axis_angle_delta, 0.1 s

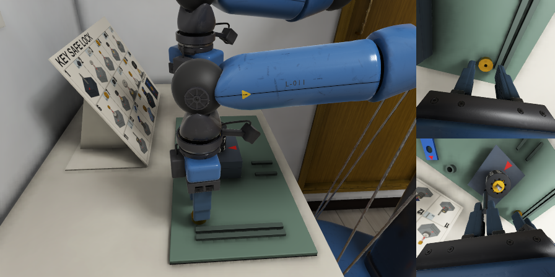R 560 -5 162, 0 0 -100, -76 64 0, 11. L 562 152 54, 0 0 -100, -11 99 0, 39. Base. Camera 576 501 426, -7 -83 -55, -100 7 1

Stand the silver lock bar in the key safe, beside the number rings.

right position: 0.0 0.0 -0.3; gripper: 0.0
left position: 0.0 0.0 0.0
base: 0.0 0.0 0.0
